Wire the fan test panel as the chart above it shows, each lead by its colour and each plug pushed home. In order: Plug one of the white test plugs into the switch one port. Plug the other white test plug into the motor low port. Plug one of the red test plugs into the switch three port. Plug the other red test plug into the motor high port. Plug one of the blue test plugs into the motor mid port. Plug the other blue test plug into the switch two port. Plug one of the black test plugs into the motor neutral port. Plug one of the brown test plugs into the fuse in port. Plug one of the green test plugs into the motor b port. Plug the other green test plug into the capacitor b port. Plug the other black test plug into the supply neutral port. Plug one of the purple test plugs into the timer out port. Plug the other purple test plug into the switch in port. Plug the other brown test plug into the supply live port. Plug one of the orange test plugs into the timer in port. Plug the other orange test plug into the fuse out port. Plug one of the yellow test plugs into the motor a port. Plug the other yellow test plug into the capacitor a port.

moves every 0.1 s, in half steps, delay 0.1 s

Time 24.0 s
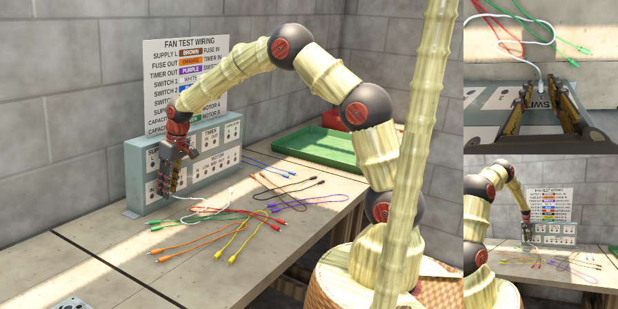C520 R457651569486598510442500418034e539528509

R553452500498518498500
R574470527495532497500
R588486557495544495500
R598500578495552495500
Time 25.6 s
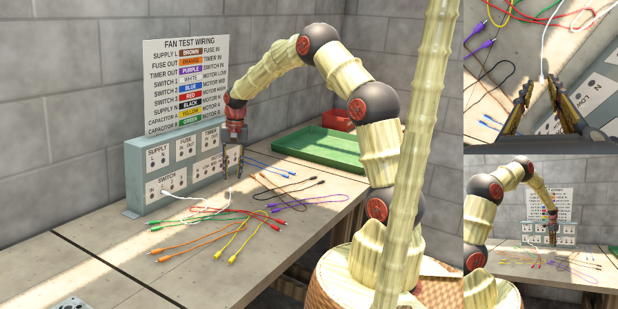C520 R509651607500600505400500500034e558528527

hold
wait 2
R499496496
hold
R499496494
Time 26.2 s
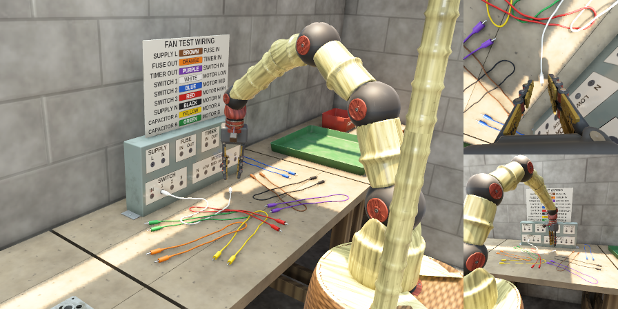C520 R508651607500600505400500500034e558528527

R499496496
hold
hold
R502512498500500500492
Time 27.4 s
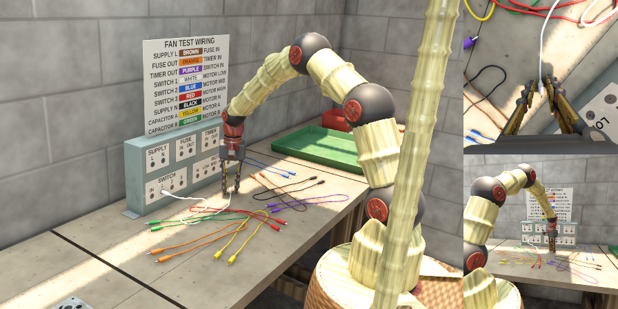C520 R508667607500600505400500500026e554535532

hold
hold
hold
R502502498500500500474
hold
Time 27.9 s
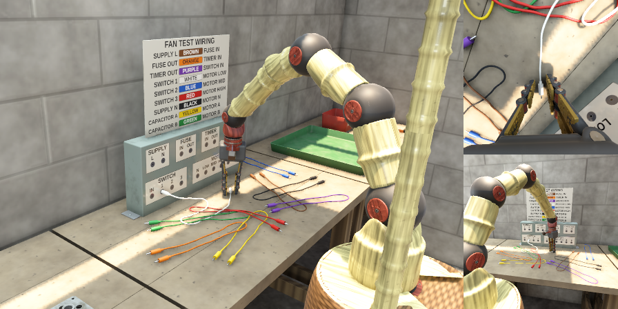C520 R508667607500600505400500500026e554535532

hold
hold
hold
R503500495
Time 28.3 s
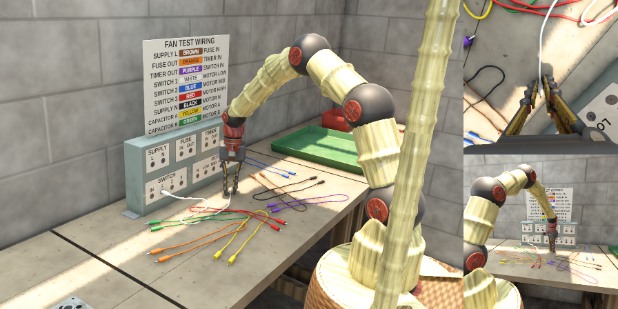C520 R507667607499600505400499500012e554535532

hold
hold
hold
hold
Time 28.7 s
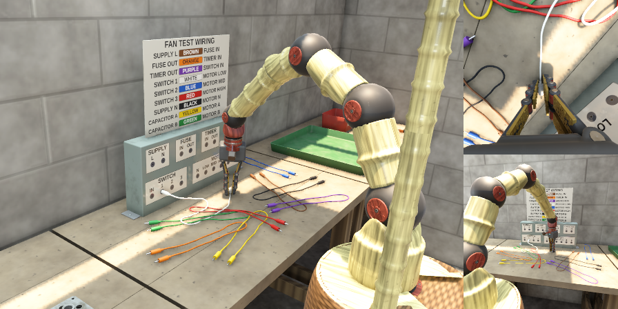C520 R508667607500600505400500500011e554535532

R501488496
R501468494
R497444494500494500500
R497428494500486500500
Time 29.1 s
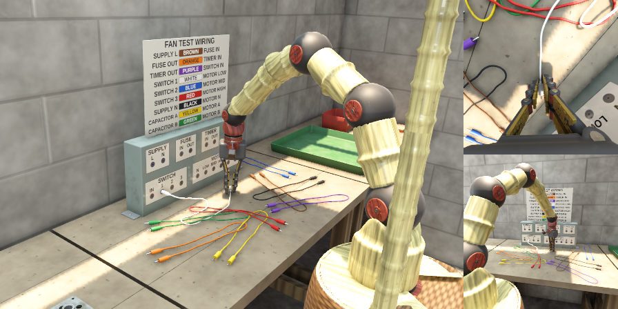C520 R508664606500600505400500500011e555534531

R497430494502472500500
R497438496502458500500
R495448495502446500500
R493450497500442500500
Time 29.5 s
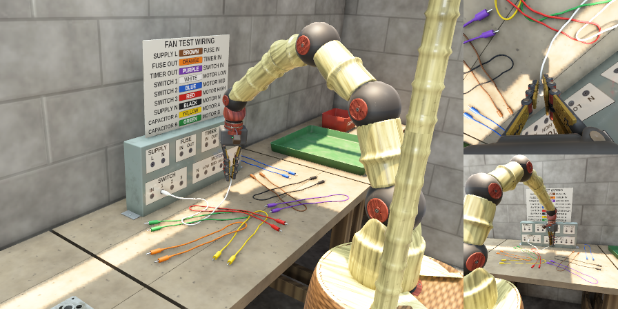C520 R507652606499600506402500481011e557528526

R489456498502440500500
R484468501502440500500
R478490502502442500500
R478514504500446500500
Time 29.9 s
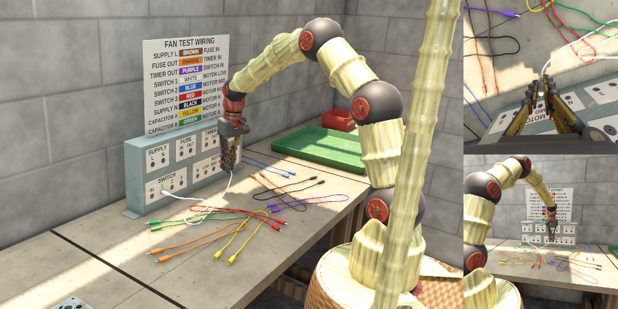C520 R504644606496600506421500439011e559525524

R479536506500456502500
R476544511500470502500
R472536513502484502500
R472520515
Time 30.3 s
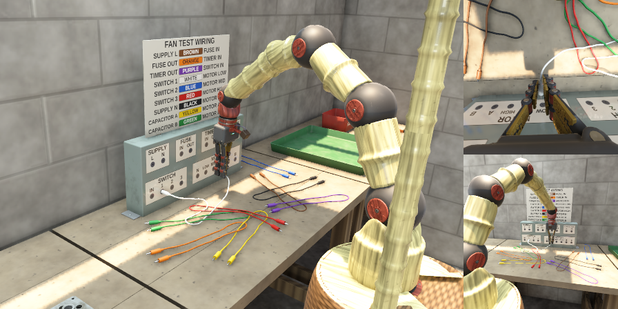C520 R500650608494600504440500420011e555530528

R480508512
hold
hold
hold
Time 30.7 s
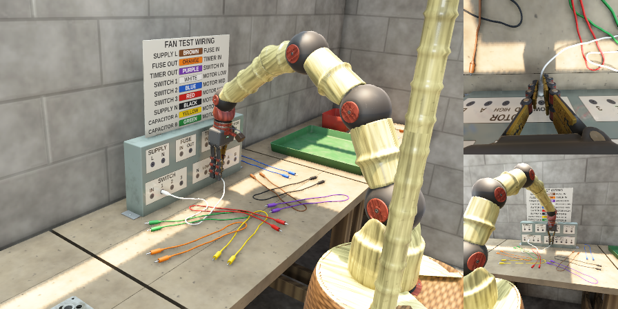C520 R495654610494600505442500419011e553534531

hold
hold
R492498503
R485496507
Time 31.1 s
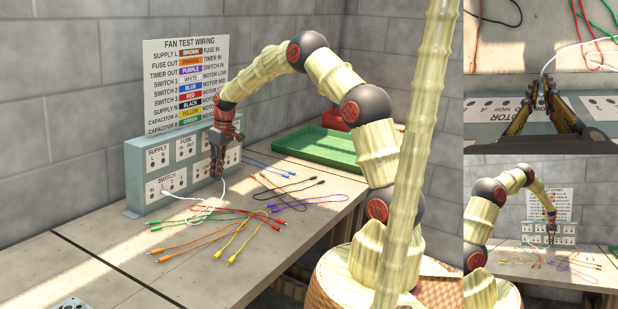C520 R495654610494600505442500419011e553533531

R485496507
R491496504
R494496503
R492494503
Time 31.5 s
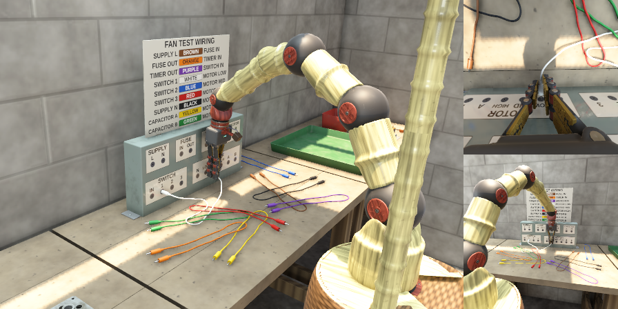C520 R493654612494600505442500419011e551535532

hold
hold
hold
R500496498503500506500
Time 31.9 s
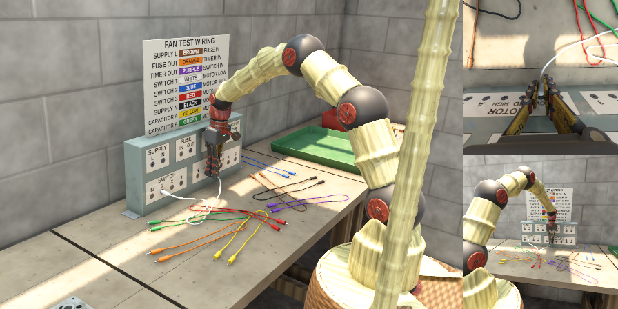C520 R492654613494600505442500419011e550536533

R500494500506500509500
R500492500508498511500
R498490500508498511500
R492488503
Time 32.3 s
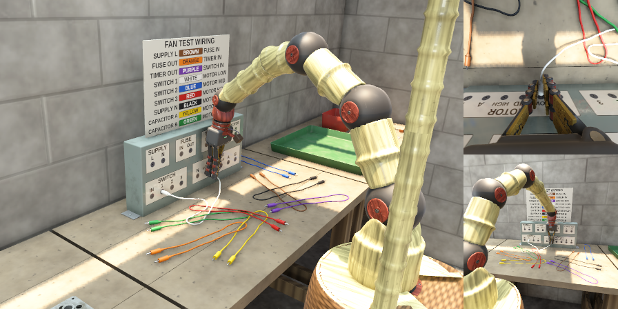C520 R492654613489599507442500418011e552534531

R489488506
R485488509
R486490511
R486488511505500503500
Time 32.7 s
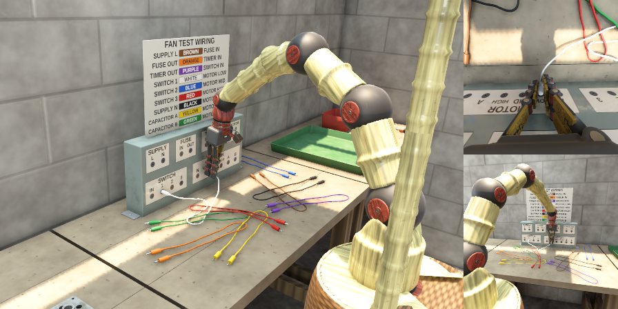C520 R491654614487599508442500418011e552534531

R487490508
hold
hold
R493490505
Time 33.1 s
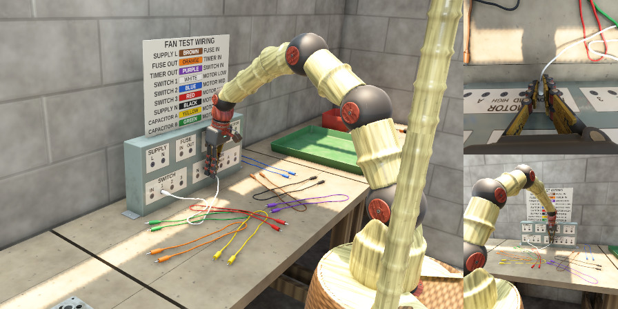C520 R490654614488599509442500418011e552535532

R496492501
R498492500
hold
hold
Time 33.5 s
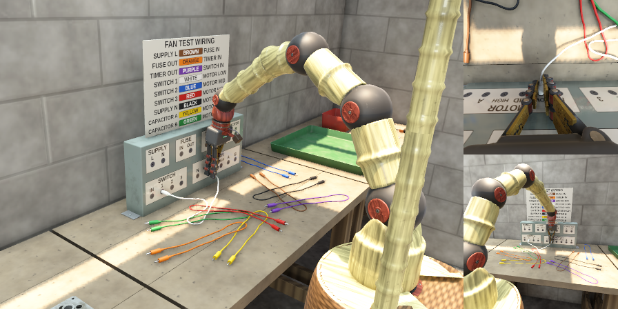C520 R490654614487599509442500418011e552534531

R496492501502500502523
hold
hold
hold
hold
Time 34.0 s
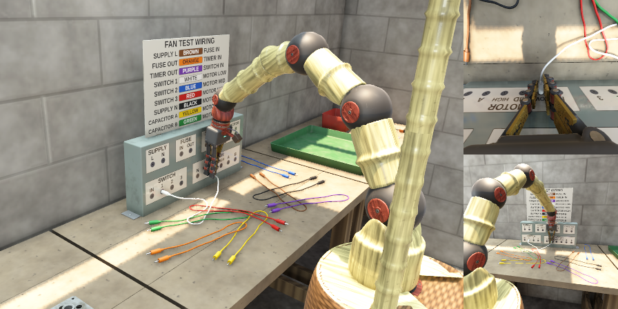C520 R490653614486599510442501418015e552534531

hold
hold
hold
R503486495
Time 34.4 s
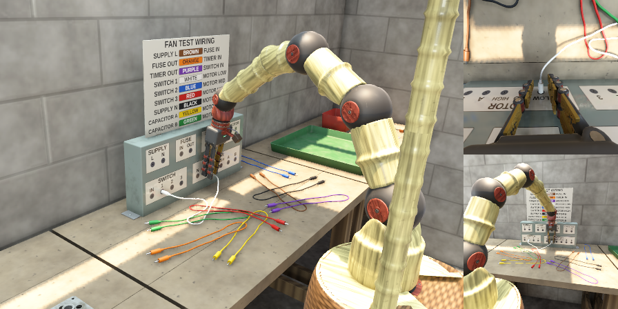C520 R490653614486598510442500418034e552534531

R507468493
R516452485500510500500
R530452474498526500500
R536462463498544500500
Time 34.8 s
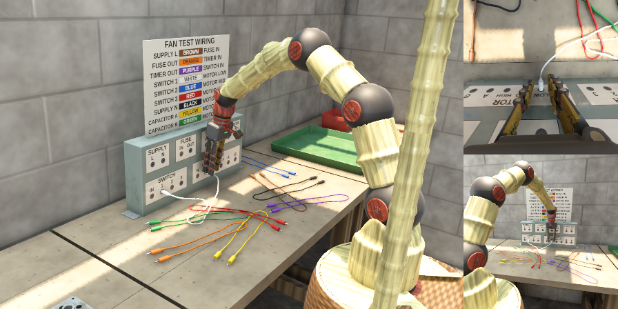C520 R491648613486598511440500420034e554531528

R539478456498558498500
R538490450497568496500
R537496448498572498500
R537498446496574499500
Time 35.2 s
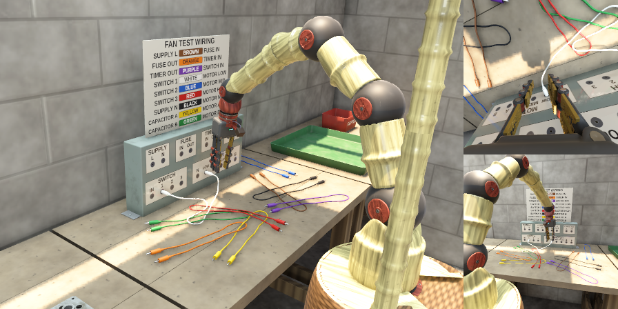C520 R499643605492599514415500448034e558523521

R539498446496576499500
R537498446496576499500
R537498446496576501500
R539498446496576501500
